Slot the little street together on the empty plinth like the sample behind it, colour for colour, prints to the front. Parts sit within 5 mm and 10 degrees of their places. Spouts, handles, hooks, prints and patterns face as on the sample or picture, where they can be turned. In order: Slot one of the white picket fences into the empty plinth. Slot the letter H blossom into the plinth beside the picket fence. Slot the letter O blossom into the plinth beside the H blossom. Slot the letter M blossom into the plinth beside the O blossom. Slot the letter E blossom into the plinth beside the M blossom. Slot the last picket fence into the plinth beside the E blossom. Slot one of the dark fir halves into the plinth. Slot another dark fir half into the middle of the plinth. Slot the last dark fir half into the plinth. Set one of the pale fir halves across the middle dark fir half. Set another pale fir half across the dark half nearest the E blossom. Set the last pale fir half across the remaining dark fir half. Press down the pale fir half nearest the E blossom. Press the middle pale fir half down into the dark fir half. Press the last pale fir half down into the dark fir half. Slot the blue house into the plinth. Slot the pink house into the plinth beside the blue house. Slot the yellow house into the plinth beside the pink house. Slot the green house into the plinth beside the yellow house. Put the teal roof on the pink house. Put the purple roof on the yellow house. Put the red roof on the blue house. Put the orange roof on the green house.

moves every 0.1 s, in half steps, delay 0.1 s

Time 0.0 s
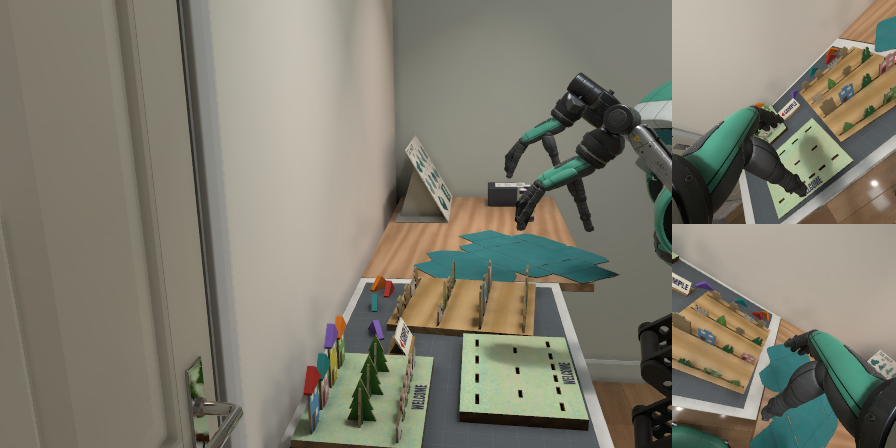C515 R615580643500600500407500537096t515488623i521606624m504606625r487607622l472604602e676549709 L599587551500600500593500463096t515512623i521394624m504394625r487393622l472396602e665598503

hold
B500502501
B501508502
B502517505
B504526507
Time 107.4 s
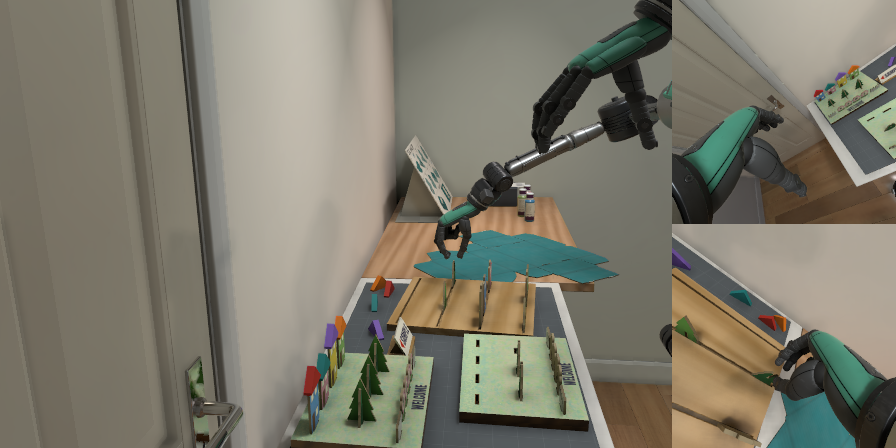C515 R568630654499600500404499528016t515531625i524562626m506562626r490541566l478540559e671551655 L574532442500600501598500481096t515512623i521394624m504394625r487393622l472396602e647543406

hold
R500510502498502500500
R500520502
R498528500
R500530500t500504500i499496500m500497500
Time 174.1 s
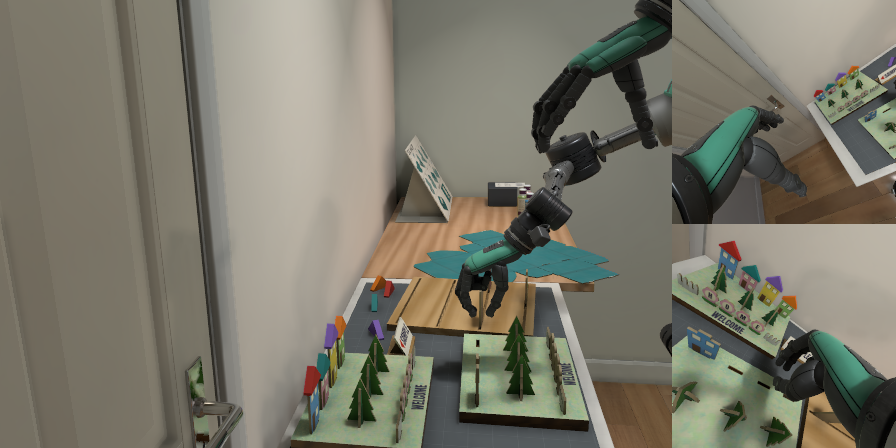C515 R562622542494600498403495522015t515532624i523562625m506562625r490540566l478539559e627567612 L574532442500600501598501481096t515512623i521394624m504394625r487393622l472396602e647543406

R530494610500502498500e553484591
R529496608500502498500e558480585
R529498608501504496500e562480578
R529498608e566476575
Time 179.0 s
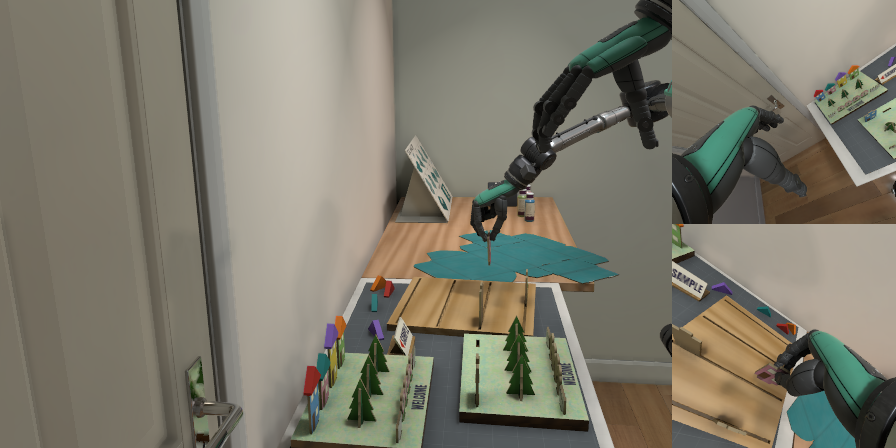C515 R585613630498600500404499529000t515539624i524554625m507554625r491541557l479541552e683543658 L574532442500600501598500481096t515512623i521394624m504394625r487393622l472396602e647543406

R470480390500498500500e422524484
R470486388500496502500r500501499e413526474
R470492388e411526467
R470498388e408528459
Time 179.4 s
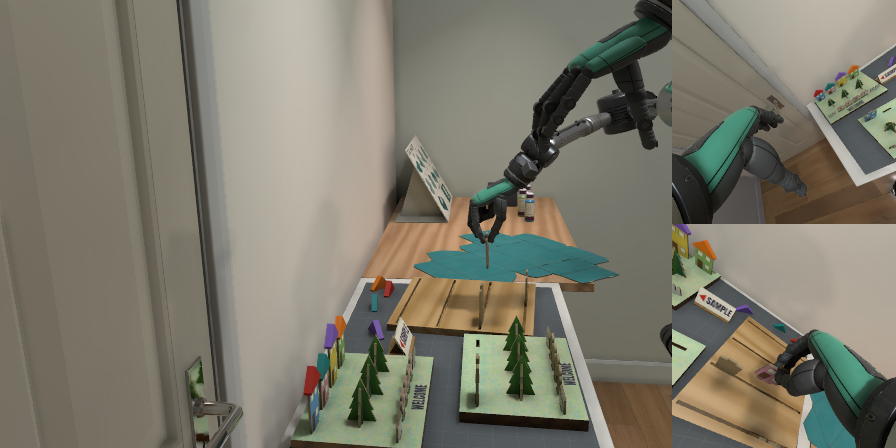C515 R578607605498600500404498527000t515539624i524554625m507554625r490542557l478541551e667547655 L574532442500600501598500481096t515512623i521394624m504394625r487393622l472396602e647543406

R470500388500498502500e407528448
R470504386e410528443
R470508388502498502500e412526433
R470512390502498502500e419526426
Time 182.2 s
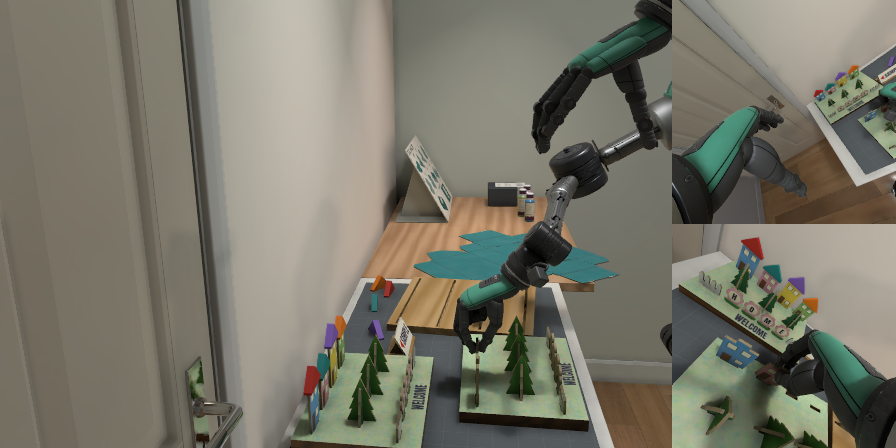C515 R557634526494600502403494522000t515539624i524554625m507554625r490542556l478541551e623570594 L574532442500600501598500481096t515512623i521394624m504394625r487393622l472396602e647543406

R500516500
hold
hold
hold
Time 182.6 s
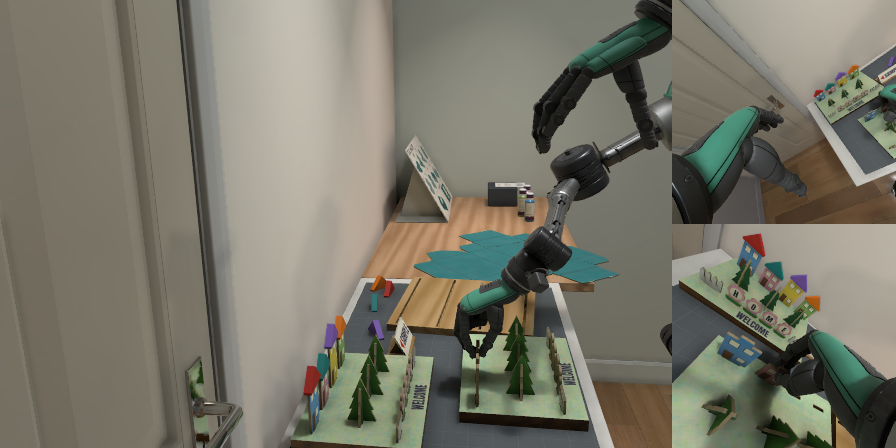C515 R557636525494600502403494522000t515539624i524554625m507554625r490542556l478541551e624571593 L574532442500600501598500481096t515512623i521394624m504394625r487393622l472396602e647543406

Rt501508497i499495498m499496498r500501500
R500500502t500503499i500498499m500498499
Rt500499500i500501500m500501500r500499500
Rt500499500i500502500m500502500r500499500
Rt500499500i500502500m500502500
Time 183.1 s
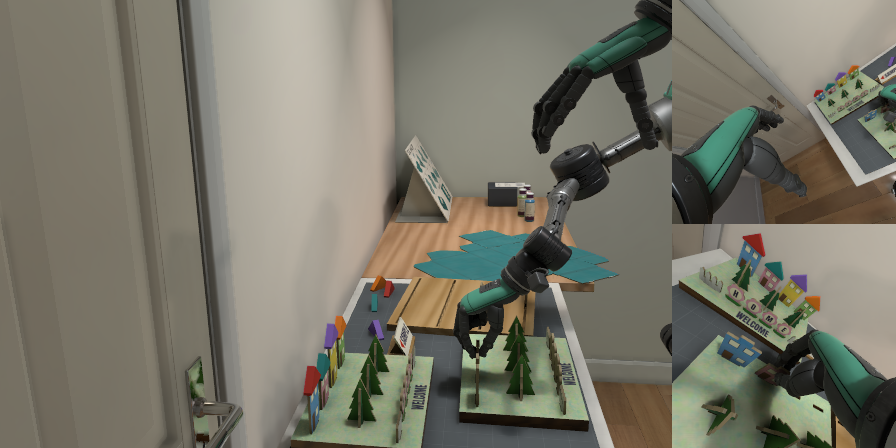C515 R557636525494600502403494522001t515538624i524554625m507554625r490542556l478541551e624571593 L574532442500600501598500481096t515512623i521394624m504394625r487393622l472396602e647543406

Rt500498500i500503500m500503500
Rt500495500i500506500m500506500r500500501l500499501
Rt500494500r500498503l500499504
R502492500t500496500r500499506l500499503
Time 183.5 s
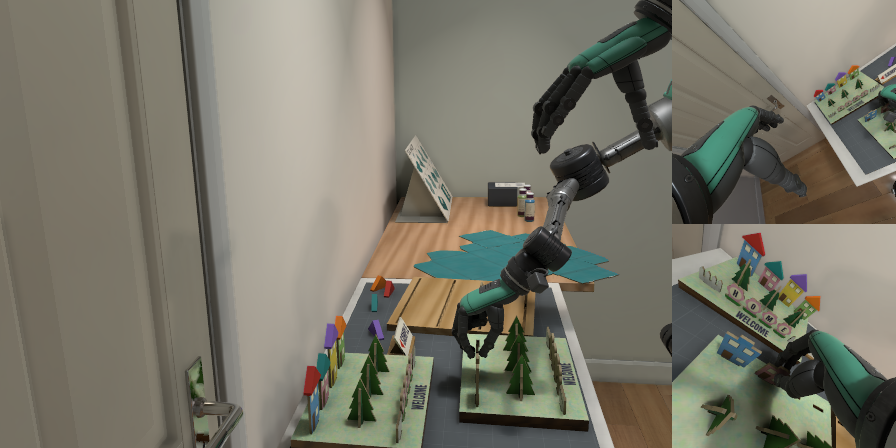C515 R557636526494600502403494522007t515536624i524558625m506558625r490542556l478541551e624571594 L574532442500600501598500481096t515512623i521394624m504394625r487393622l472396602e647543406

R502480500500498500500i500502500l501499506
R501470504500490500500r500500503e492480521
R502464511502478498500r500500502l501499504
R504466521502462498500r500500502l500500502
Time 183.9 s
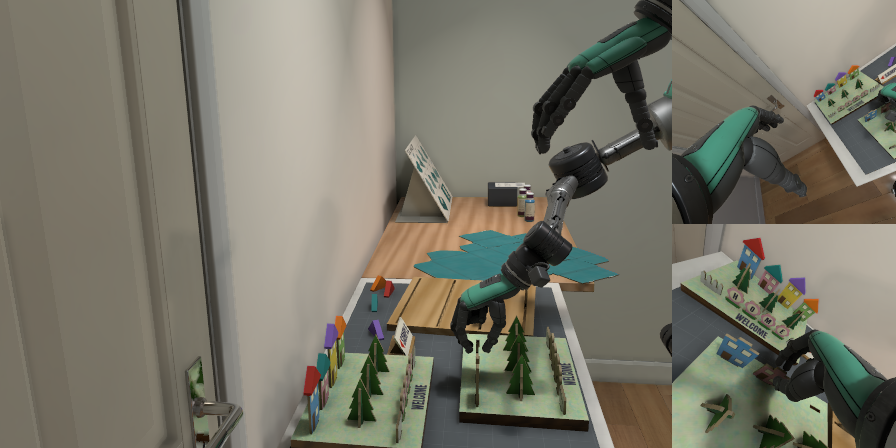C515 R557634526494600502402494521015t515532624i524562625m506562625r490540562l479540556e623569595 L574532442500600501598500481096t515512623i521394624m504394625r487393622l472396602e647543406

R507472534504450499500r500500502
R510480543504442499500r500500502l500500501
R513484546504438499500r500500502e516464581
R511484545504438499500
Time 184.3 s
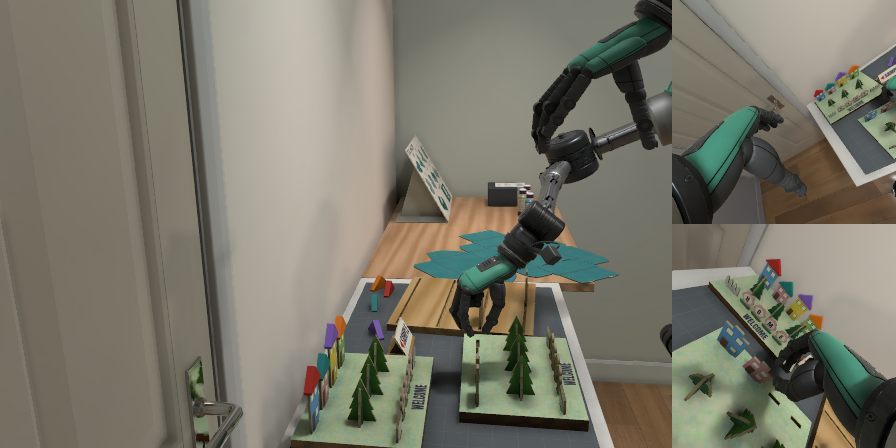C515 R558627531494600503400494493015t515532624i524562625m506562625r490540564l479539559e624564609 L574532442500600501598500481096t515512623i521394624m504394625r487393622l472396602e647543406

R511486545504440499500
R511488547504440501500
R513490548504438501500
R513490548504438501500
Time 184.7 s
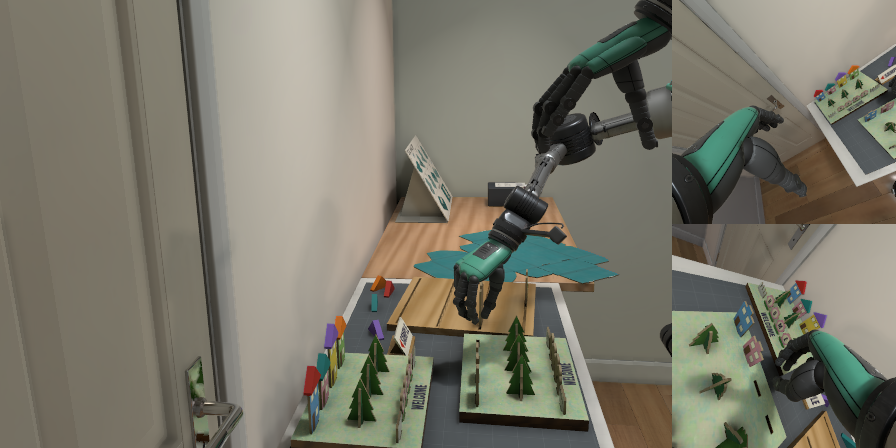C515 R561625540493600504412496452015t515532624i524562625m506562625r490540566l479539560e628556623 L574532442500600501598500481096t515512623i521394624m504394625r487393622l472396602e647543406

R511490547504440501500
R510490549504440503500
R510492549504440503500
R510492549504438503500
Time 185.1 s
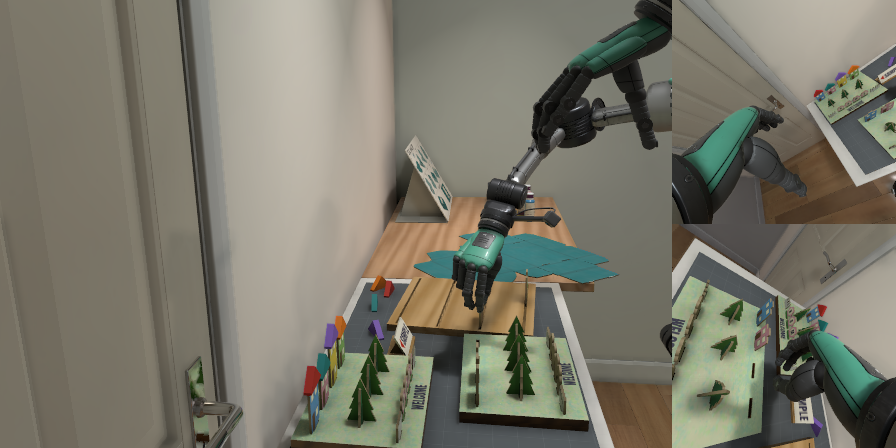C515 R563622551489599503445497417015t515532624i524562625m506562625r490540566l479539560e632548631 L574532442500600501598500481096t515512623i521394624m504394625r487393622l472396602e647543406

R511494547502438502500
R513496548501438504500
R513496548501438504500
R513494548501436504500e502510498
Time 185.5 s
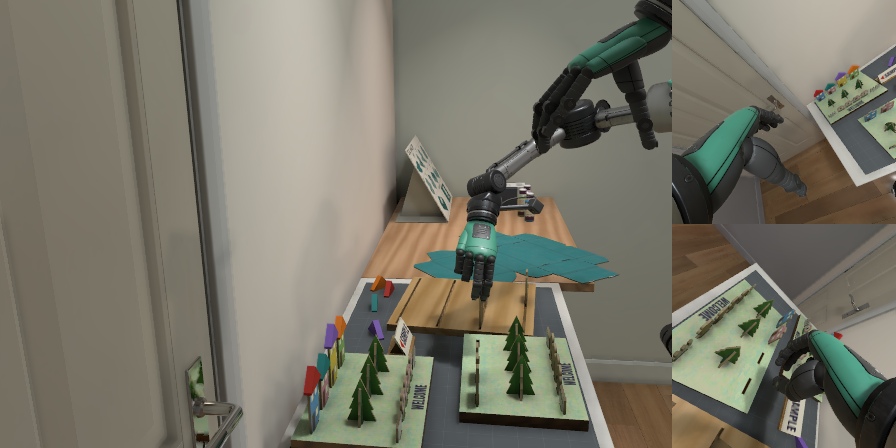C515 R565621560485599500484497401015t515532624i524562625m506562625r490540566l479539560e636551635 L574532442500600501598500481096t515512623i521394624m504394625r487393622l472396602e647543406

R513494548501436504500
R511496547501438506500
R511498547501438504500
R510498549499438504500
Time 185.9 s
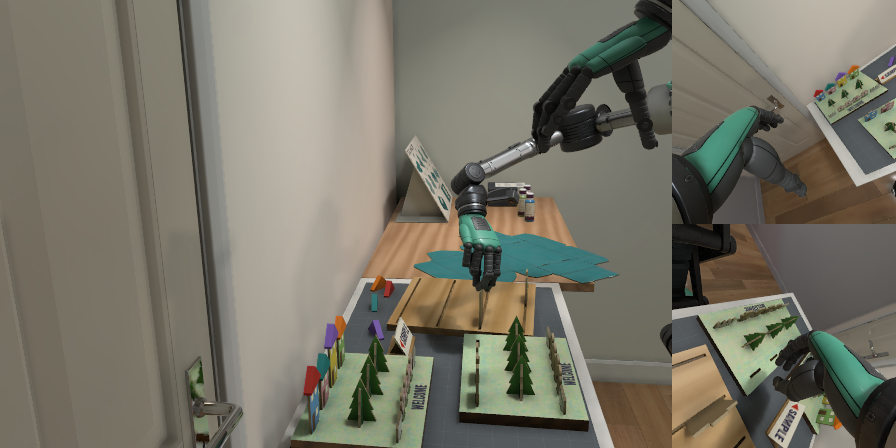C515 R568620570483598493528498404015t515532624i524562625m506562625r490540566l479539560e636553635 L574532442500600501598500481096t515512623i521394624m504394625r487393622l472396602e647543406

R512498549499438504500
R510500549499438504500e482494480
R510502549499438504500e478490477
R510504549499438504500
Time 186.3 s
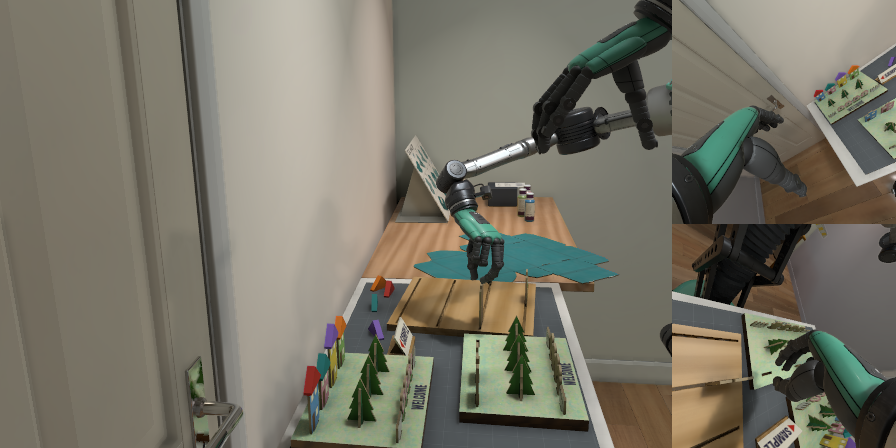C515 R570620580484597484565498424015t515532624i524562625m506562625r490540566l479539560e633553631 L574532442500600501598500481096t515512623i521394624m504394625r487393622l472396602e647543406

R508506549499438504500
R508510542499446504500
R506514532500454502500
R504514519500470502500
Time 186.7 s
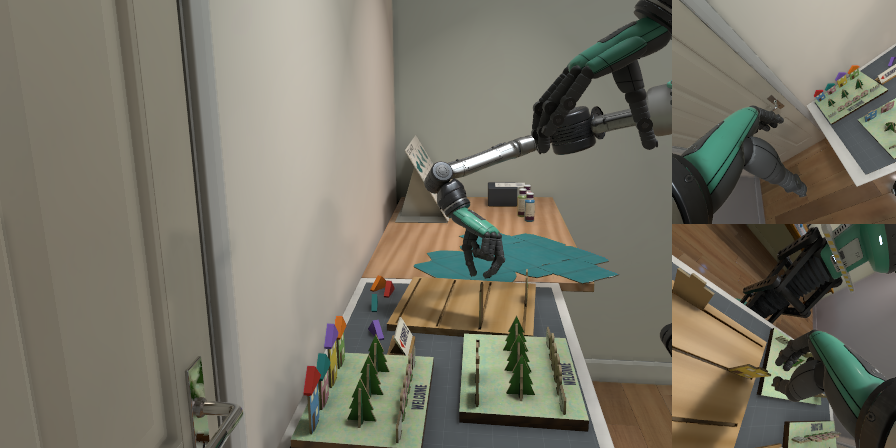C515 R571620588489597477589499454015t515532624i524562625m506562625r490540566l479539560e629553627 L574532442500600501598500481096t515512623i521394624m504394625r487393622l472396602e647543406

hold
hold
hold
R500502500502500500500
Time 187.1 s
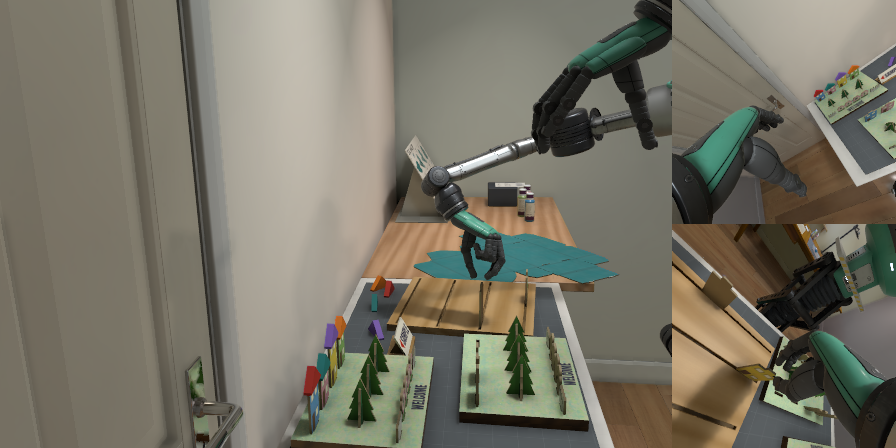C515 R572623591492596475595500470015t515532624i524562625m506562625r490540566l479539560e628554625 L574532442500600501598500481096t515512623i521394624m504394625r487393622l472396602e647543406

R502506500502498498500
R502514498
R502520498
R502526500502500500500
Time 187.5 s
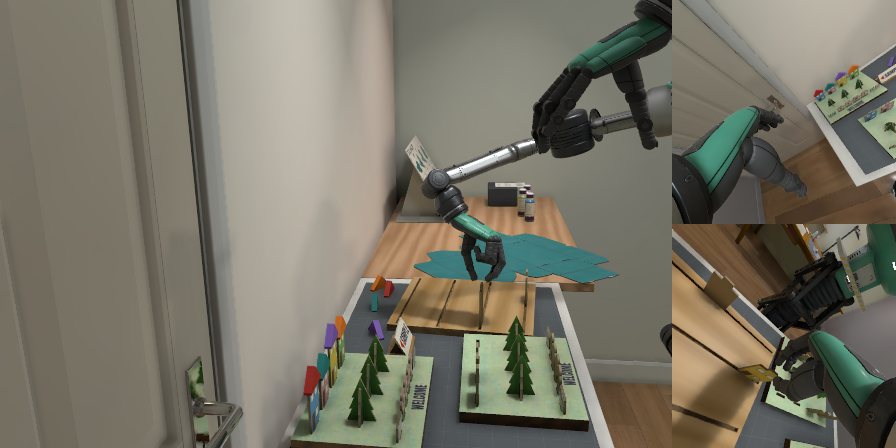C515 R573625591493597476596500470015t515532624i524562625m506562625r490540566l479539560e628554624 L574532442500600501598500481096t515512623i521394624m504394625r487393622l472396602e647543406

R502530502t500502500i500498500m500498500
R502528500t500504500i500496500m500496500
R500520498
R500510500t500504500i500496500m500496500
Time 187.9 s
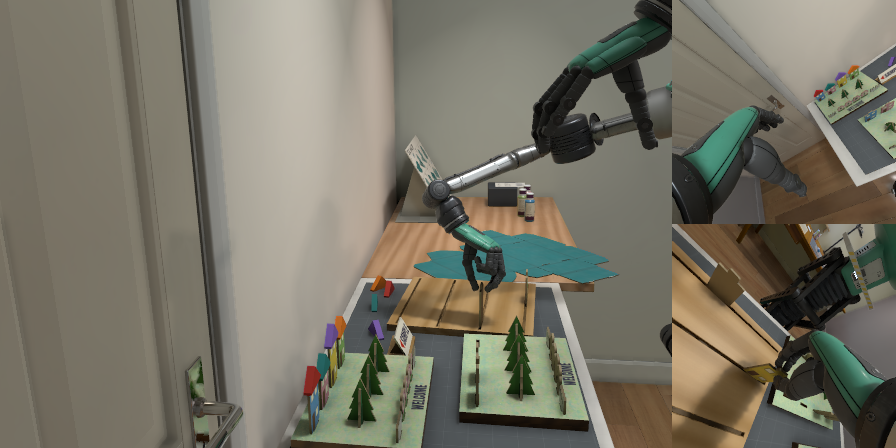C515 R573630591493597476596500470011t515534624i524560625m506559625r490540566l479539560e628557622 L574532442500600501598500481096t515512623i521394624m504394625r487393622l472396602e647543406

Rt500503500i500496500m500496500
Rt500503500i500496500m500496500
Rt500503500i499496500m500496500
Rt500504500i499495500m500496500
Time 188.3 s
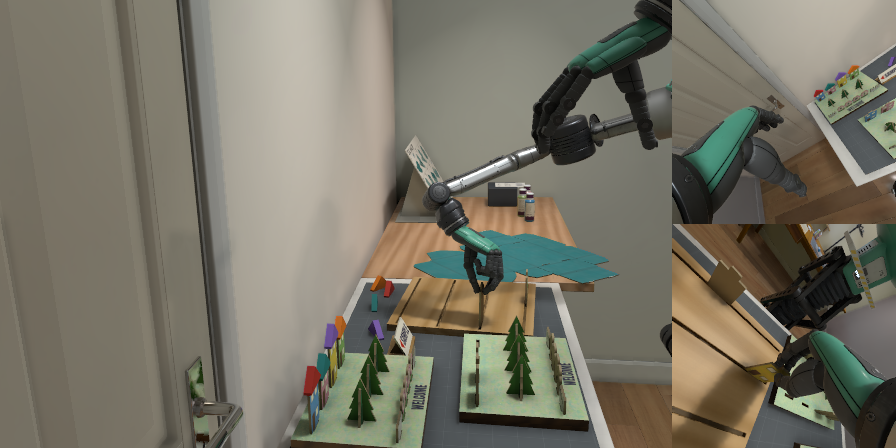C515 R573631591493597476596500470003t515537624i524555625m506555625r490540566l479539560e627557621 L574532442500600501598500481096t515512623i521394624m504394625r487393622l472396602e647543406

Rt500501500i499500500m500499500
Rt501506498i499498499m500498499r500500499l500500499
Rt501512496i499497498m499496498r500500497l501500497
R500498500t501513495i499495498m499495497
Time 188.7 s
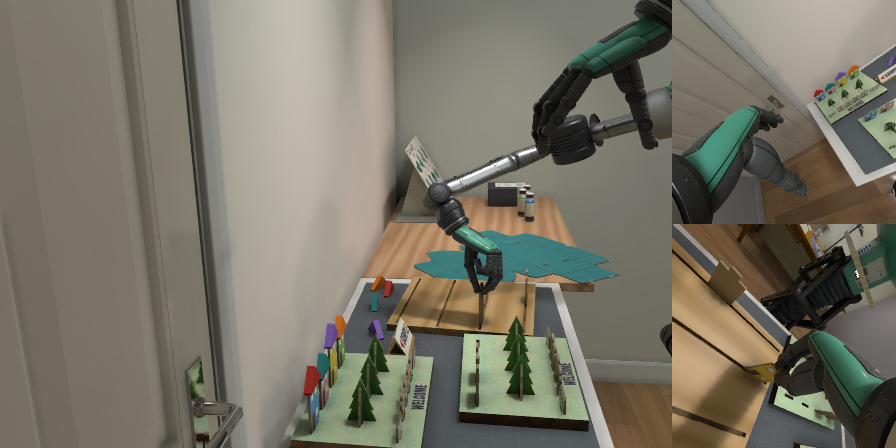C515 R573631591492597476596500470001t515538624i523554625m507554625r490540565l479539559e628557622 L574532442500600501598500481096t515512623i521394624m504394625r487393622l472396602e647543406

R500488500t501513496i499493498m499494497r500500497e499488504
R500474498500504500500t501512496m500493497r500500497l500500497e501482513
R498468491500524500500e511484527
R497472483500546500500r500500497
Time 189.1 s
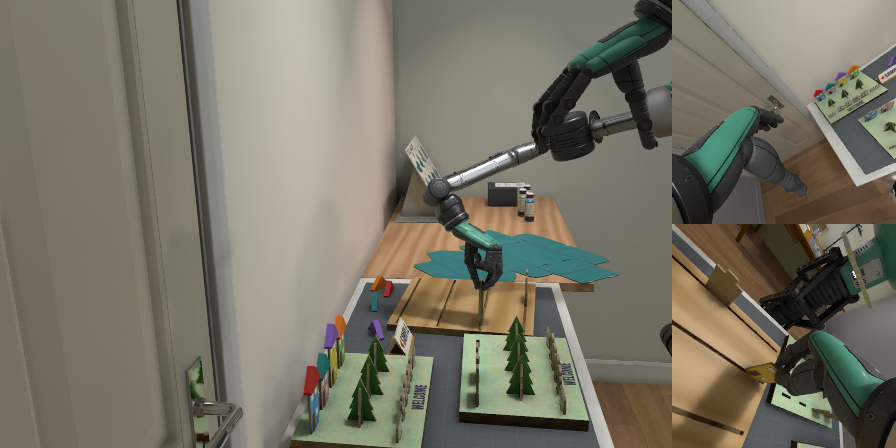C515 R573628591492597477595500468000t515539624i524554626m506553625r490540561l479539556e628555623 L574532442500600501598500481096t515512623i521394624m504394625r487393622l472396602e647543406

R497476475498558500500r500500497l500501498
R496480469498562500500
R495486466498564498500
R493490464498564500500r500501498l500501498e533496537
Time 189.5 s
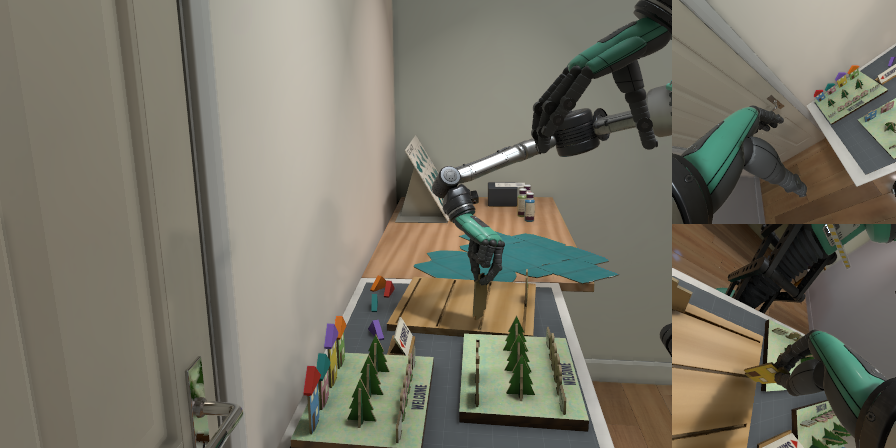C515 R572624586485597481578500438000t515539624i524553626m507553625r491540559l479540553e633555631 L574532442500600501598500481096t515512623i521394624m504394625r487393622l472396602e647543406

R492492462498564500500e534494535
R494492462498564500500e532494533
R493492464498564502500r499501499l500501499e529496528
R491492463498564502500e527490526
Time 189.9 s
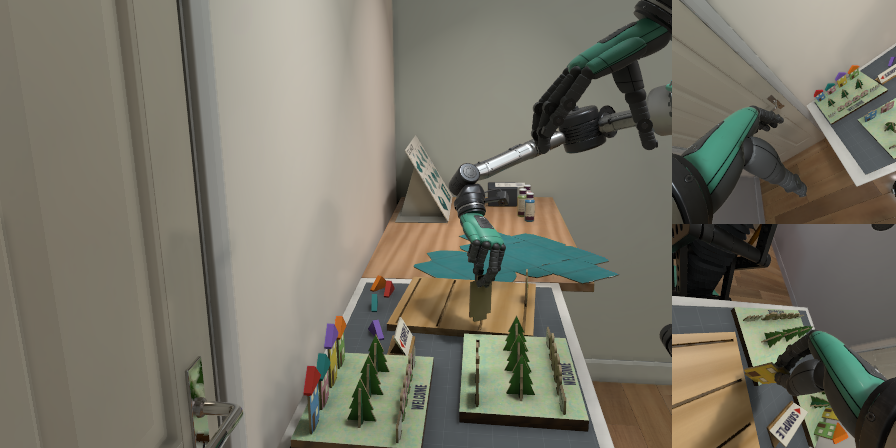C515 R570622578478597490538499408000t515539624i524553626m507553625r491541557l478541552e639554638 L574532442500600501598500481096t515512623i521394624m504394625r487393622l472396602e647544406

R492494462498564502500e522488521
R492496462498564502500r500502499e513484515
R492496462498564502500e504476509
R492496462500564502500
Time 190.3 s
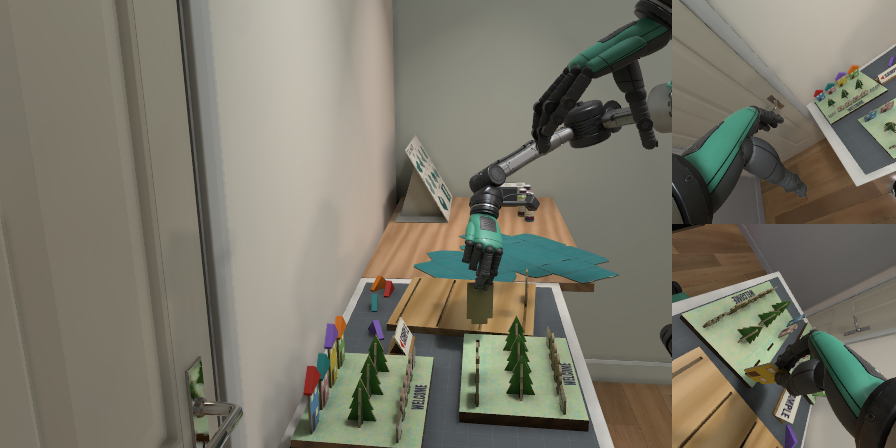C515 R568621571475597499494498400000t515539624i524553626m507553625r490542556l478542551e644551642 L574532442500600501598500481096t515512623i521394624m504394625r487393622l472396602e647543406

R494498462500562500500e489484496
R494498462498560500500e490510490
R492500462498562502500e489532483
R489498463500564502500
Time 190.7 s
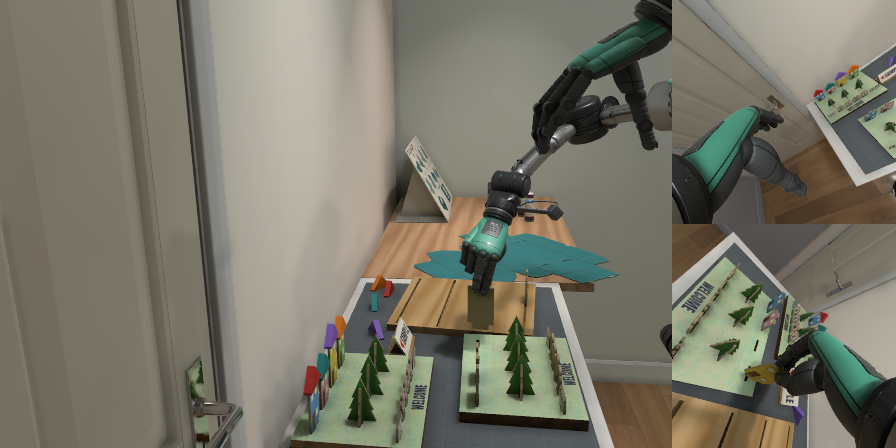C515 R567620563477597509453497412000t515539624i524553626m507553625r490543556l478542551e642549641 L574532442500600501598500481096t515512623i521394624m504394625r487393622l472396602e647544406

R487500463500566502500
R487498463500566502500
R488500461499566504500
R487502463502566502500
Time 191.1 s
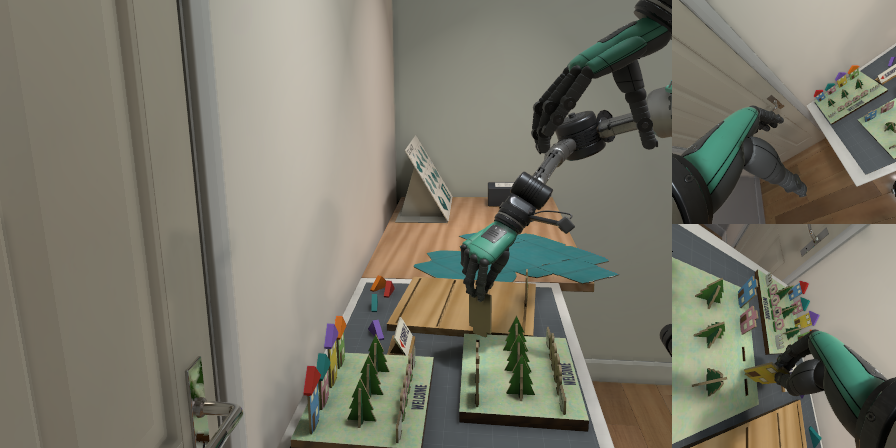C515 R565620556482597517420496441000t515539624i524553626m507553625r490543556l478542551e638557635 L574532442500600501598500481096t515512623i521394624m504394625r487393622l472396602e647543406

R489504463502566502500e458532426
R489504465502566502500e458528418
R489510465502566502500e461528412
R490514467502564500500e466528407
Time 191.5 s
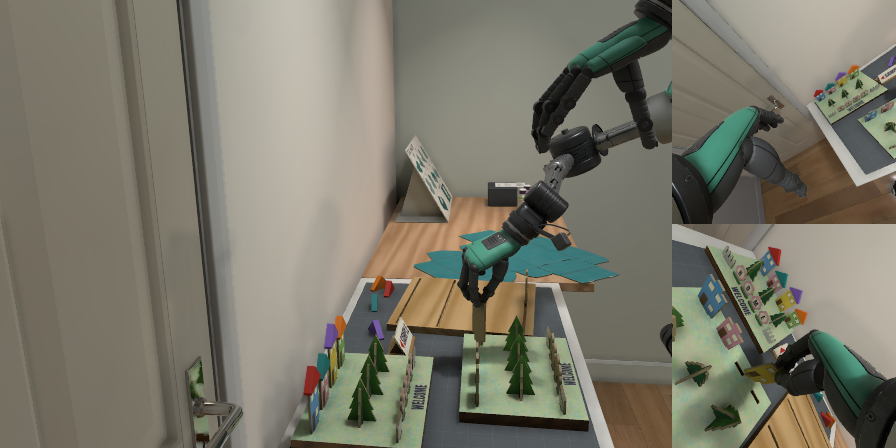C515 R563621550489597523403494477000t515539624i524553626m507553625r490543556l478542551e630564621 L574532442500600501598500481096t515512623i521394624m504394625r487393622l472396602e647543406

R491514474502556500500
R495514483502546500500
R498512491502528500500
hold
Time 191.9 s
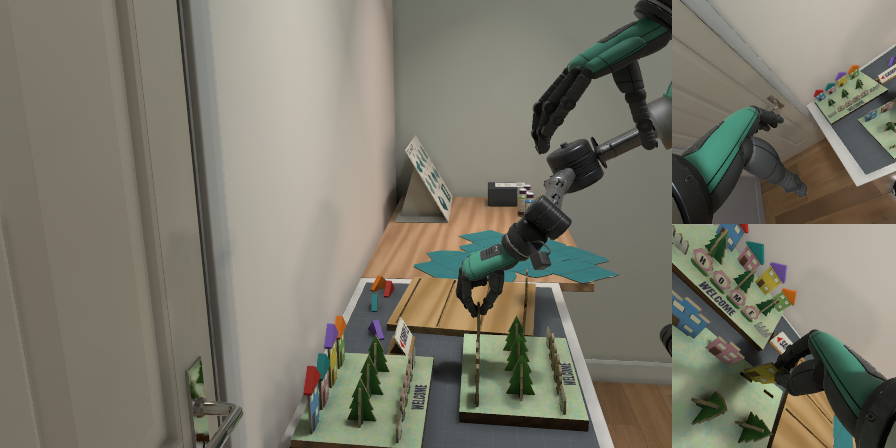C515 R561624544498597526401494516000t515539624i524553626m507553625r490543556l478542551e625569604 L574532442500600501598500481096t515512623i521394624m504394625r487393622l472396602e647543406

hold
hold
R500504502498498500500
R500510502498496502500
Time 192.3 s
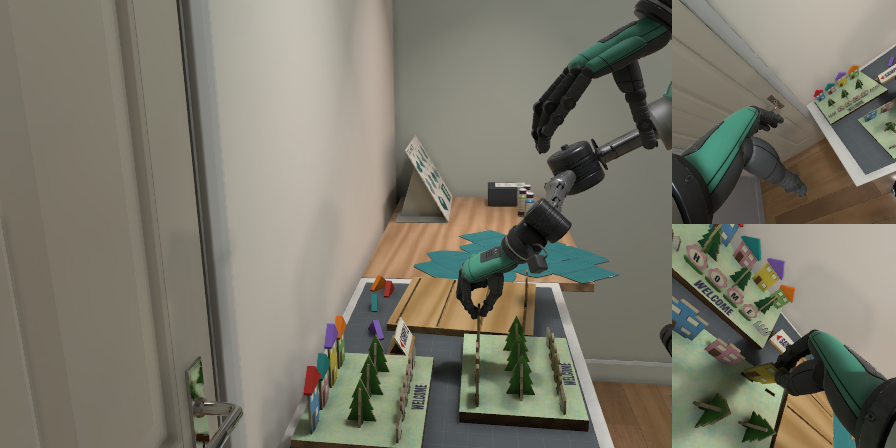C515 R561624544500597526402494521000t515539624i524553626m507553625r490543556l478542551e625570602 L574532442500600501598500481096t515512623i521394624m504394625r487393622l472396602e647543406

R499510504498496502500
R501508504498498500500
R500508502
R500512500
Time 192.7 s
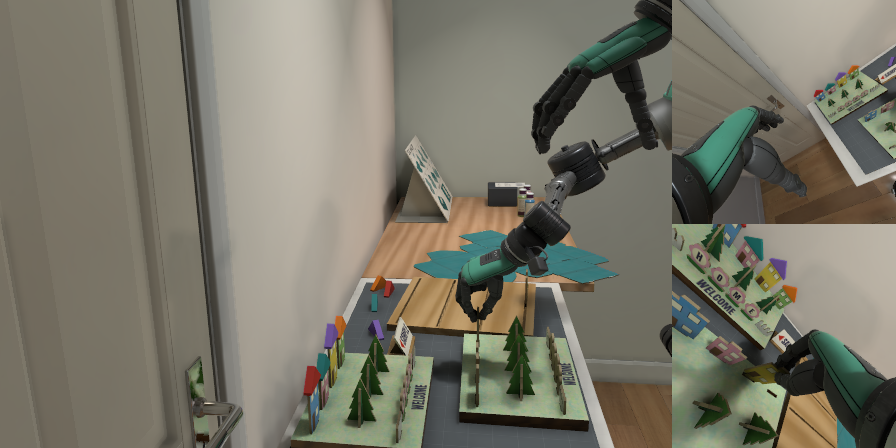C515 R561626544499597524402494519000t515539624i524553626m507553625r490543556l478542551e626571604 L574532442500600501598500481096t515512623i521394624m504394625r487393622l472396602e647543406

R500514498
R500516500
R502516500
R502514502
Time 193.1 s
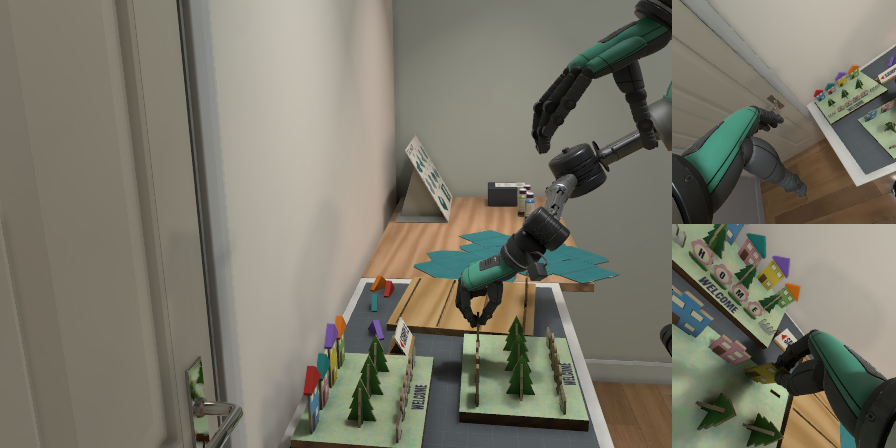C515 R561629544499597524402494519000t515539624i524553626m507553625r490543556l478542551e626572603 L574532442500600501598500481096t515512623i521394624m504394625r487393622l472396602e647543406

hold
hold
R500502500
hold
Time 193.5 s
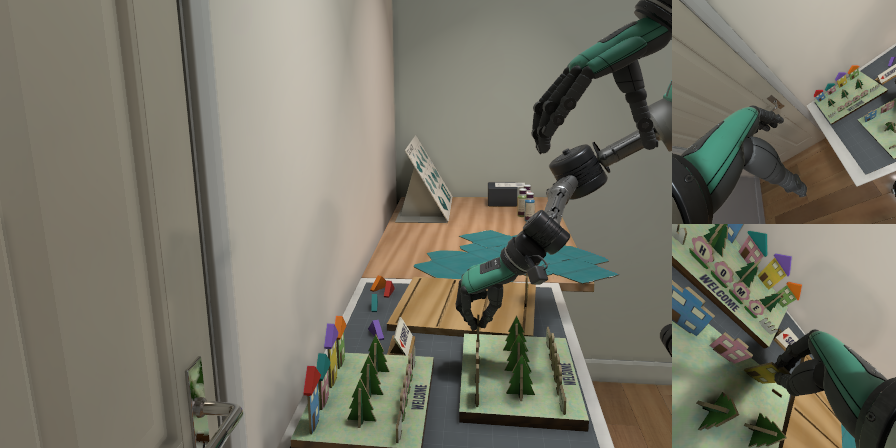C515 R561630544499597524402494519000t515539624i524553626m507553625r490543556l478542551e626572603 L574532442500600501598500481096t515512623i521394624m504394625r487393622l472396602e647543406

Rt501509497i499496498m499495497
Rt500503499i500499499m500498499
R500500502t500499500i500501500m500501500
Rt500499500i500501500m500501500
Rt500498500i500502500m500502500
R500500500t500498500i500503500m500503500
Rt500494500i500507500m500507500r500499501l500499501
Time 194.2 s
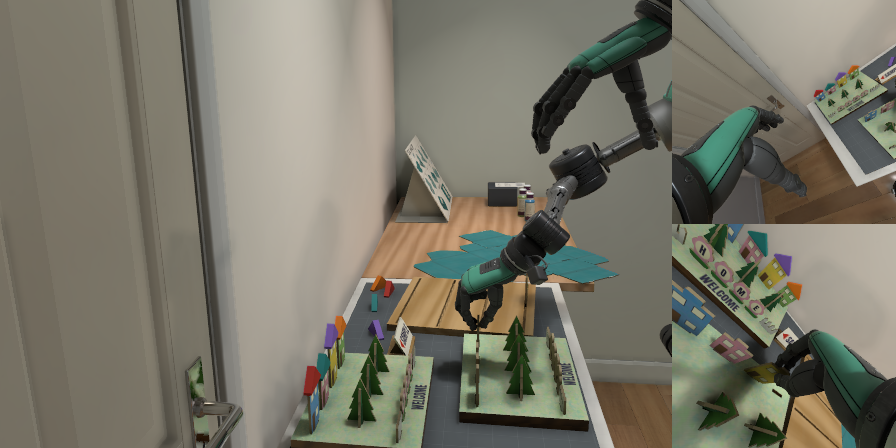C515 R561630544499597524402494519003t515537624i524555625m507555625r490543556l478542551e626572603 L574532442500600501598500481096t515512623i521394624m504394625r487393622l472396602e647543406

Rm500507500r500499502
Rt500497500r500498506l501498505
R500490500t500499500m500502500r500499504l501499503
R500478500r500497504l501499506
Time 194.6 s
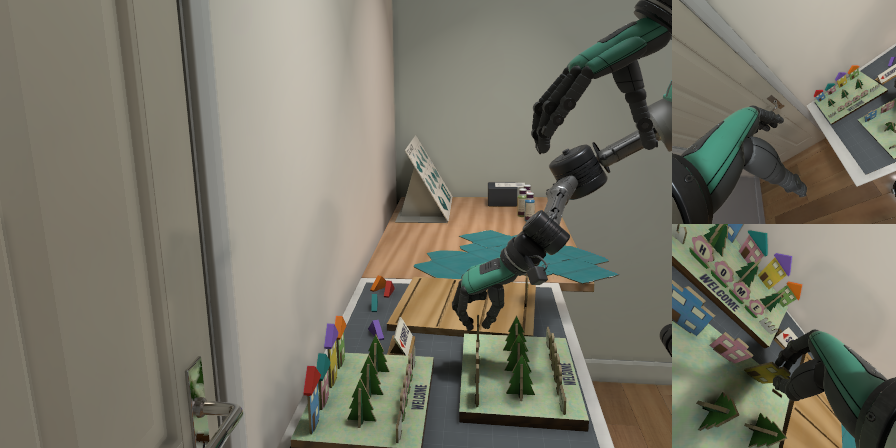C515 R561631544499597524402494519015t515532624i524561625m507562625r490542558l478541553e626572603 L574532442500600501598500481096t515512623i521394624m504394625r487393622l472396602e647543406

R503468507r500499505
R509466516498500500500l500499504e499484524
R521470537496502499500l500500502e509486547
R533476558494502499500r500500502e523490568
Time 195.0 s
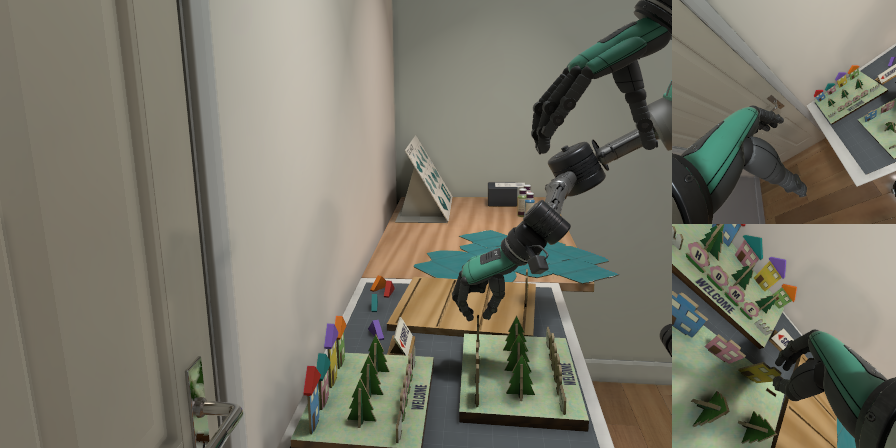C515 R562625546499597524402494519016t515531624i524562625m507562625r490540564l479539558e626570605 L574532442500600501598500481096t515512623i521394624m504394625r487393622l472396602e647543406

R545484579494502501500r500500501e539494588
R553488591492504500500e554492597
R558492598492504498500e565490599
R557494600492504498500e574484597
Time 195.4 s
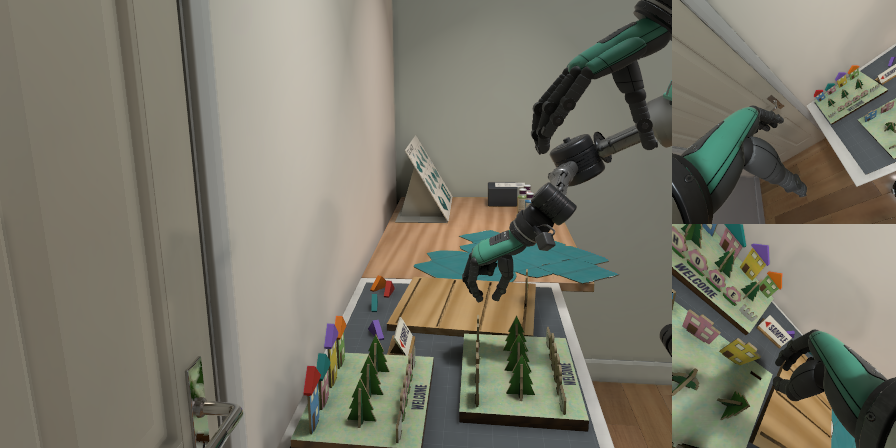C515 R568622557498598520402494520016t515531624i524562625m507562625r490540566l479539559e633569622 L574532442500600501598500481096t515512623i521394624m504394625r487393622l472396602e647544406

R557498600492504498500e583478593
R557498602490504498500e591472586
R557500600490504498500e598466579
R559504600492504498500e602460570
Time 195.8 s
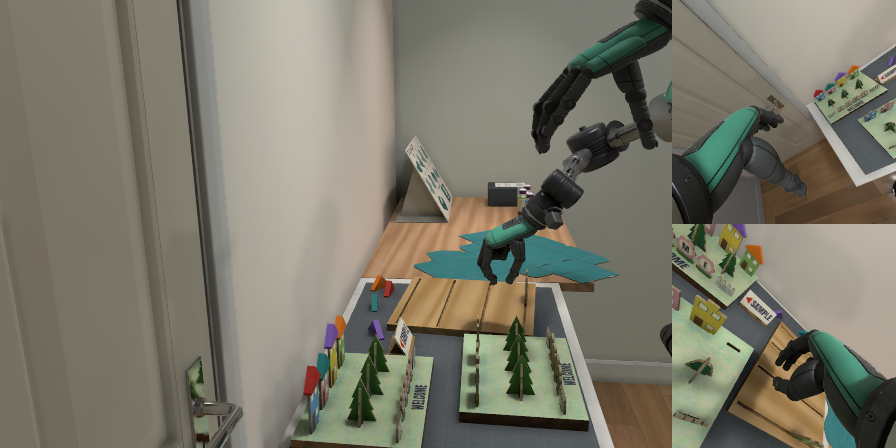C515 R581620580499599513403496524016t515531624i524562625m507562625r490540566l479539559e650564641 L574532442500600501598500481096t515512623i521394624m504394625r487393622l472396602e647543406

R557504600492504498500
R557506602492504498500
R555508599492504500500
R554510595492504500500
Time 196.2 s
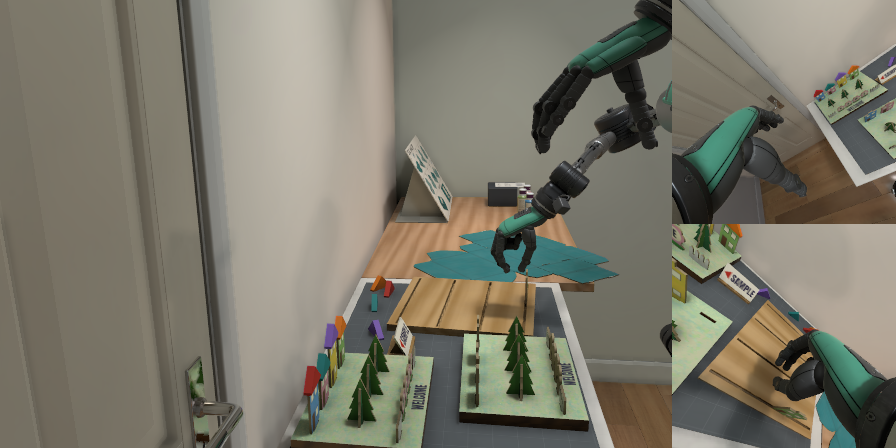C515 R593621600500600507404498526016t515531624i524562625m507562625r490540566l479539559e671555654 L574532442500600501598500481096t515512623i521394624m504394625r487393622l472396602e647543406

R549514581492504500500
R541516570494504499500
R529518549496502499500
R518516532
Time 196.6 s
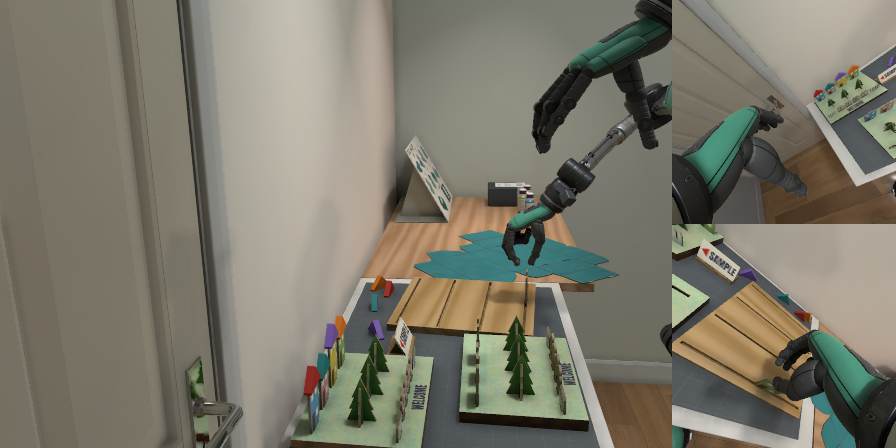C515 R603624617500600502404500529016t515531624i524562625m507562625r490540566l479539559e689545658 L574532442500600501598500481096t515512623i521394624m504394625r487393622l472396602e647543406

R509512514498500500500
R503506505
hold
hold
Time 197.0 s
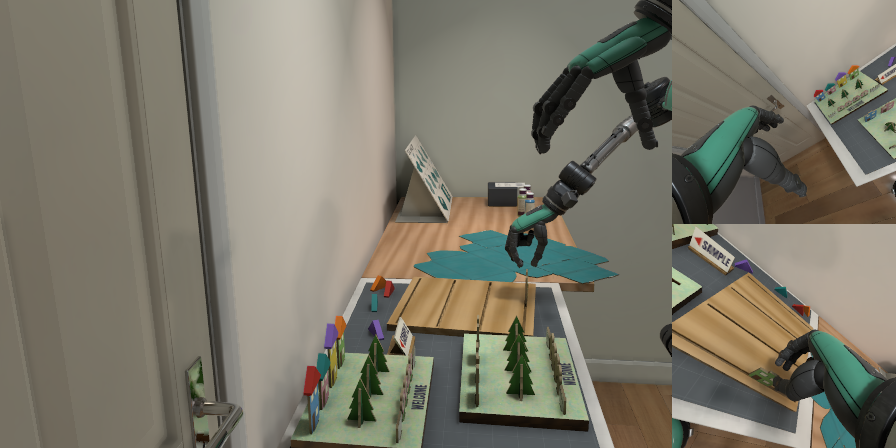C515 R605627621500600501404500529016t515531624i524562625m507562625r490540566l479539559e693542658 L574532442500600501598500481096t515512623i521394624m504394625r487393622l472396602e647543406

R498510500500502502500
R498520502
R500530502
R500532502500500502500t500503500i500497500m500497500
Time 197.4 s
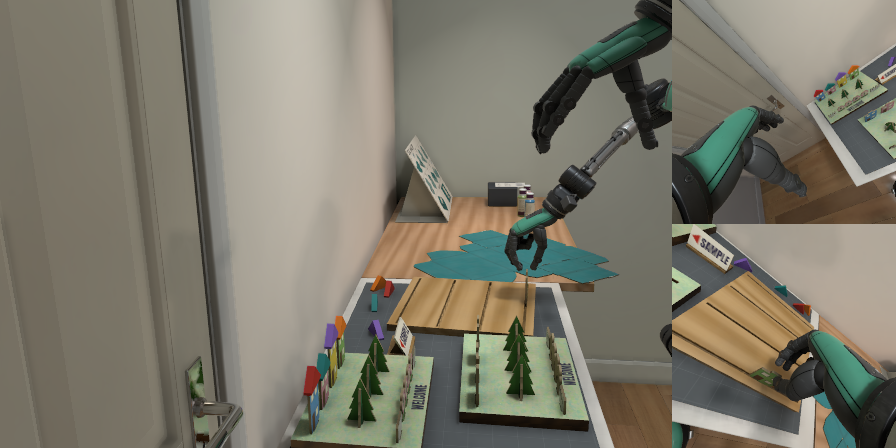C515 R605629621500600500404499530016t515531624i524562625m507562625r490540566l479539559e692543658 L574532442500600501598500481096t515512623i521394624m504394625r487393622l472396602e647543406

R500528500t500505500i500495500m500495500
R500520500t500505500i500495500m500495500
Rt500505500i500495500m500495500
Rt500505500i500495500m500495500
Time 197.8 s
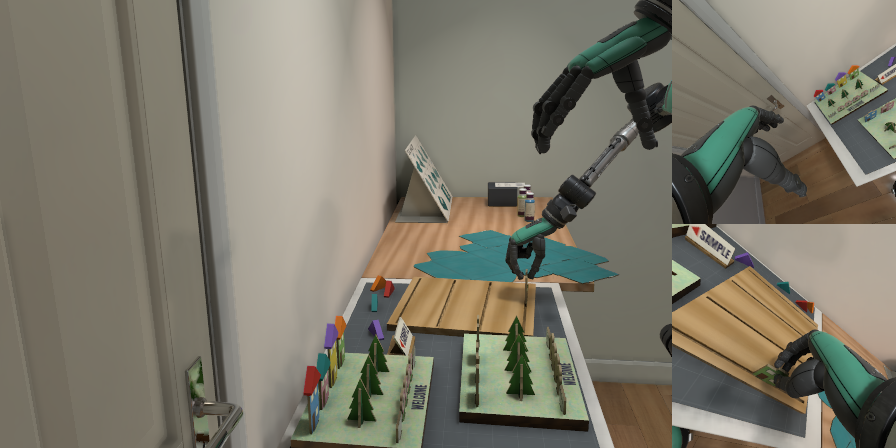C515 R605635621499600500405499530007t515536624i524557625m507558625r490540566l479539559e690546658 L574532442500600501598500481096t515512623i521394624m504394625r487393622l472396602e647543406

Rt500505500i500494500m500495500
Rt500502500i500496500
R500500500t501506498i499498499m499498499
Rt501511495i498496497m499497497r500500497l500500498
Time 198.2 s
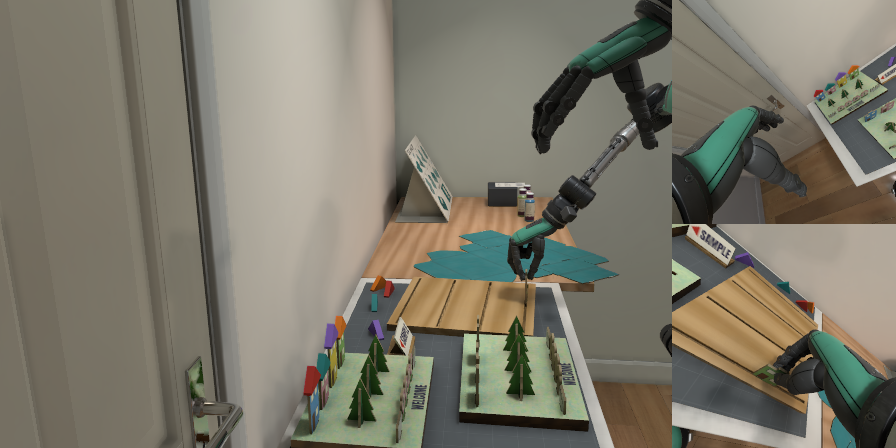C515 R605634621499600500405499530001t515537625i525553626m507554626r490540566l479539559e690546658 L574532442500600501598500481096t515512623i521394624m504394625r487393622l472396602e647543406

Rt502515494i498495497m499495496l501500497
Rt501513495r500500497
R500498500i499493498m500494498r500500497l501501497
R500486500r500500497
